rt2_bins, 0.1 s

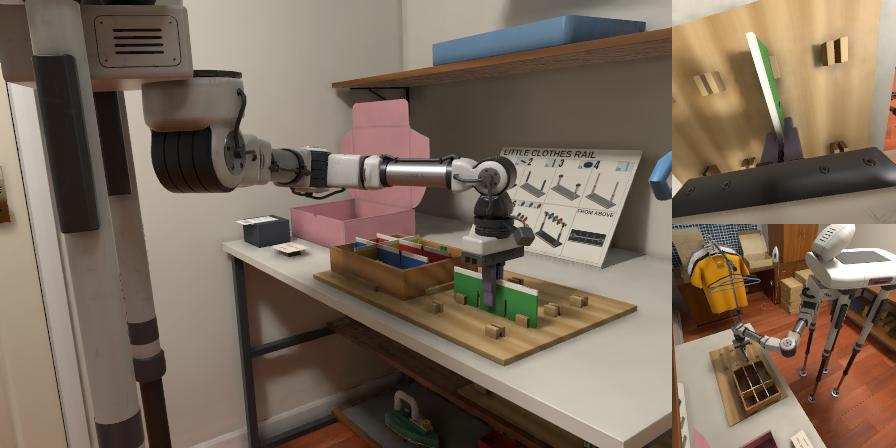R 730 46 41, -1 0 -100, -96 -28 1, 3. Base. Camera 227 -753 374, 25 95 -20, 96 -27 -5

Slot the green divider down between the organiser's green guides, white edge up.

0 128 128 136 128 128 128 254 128 128 128
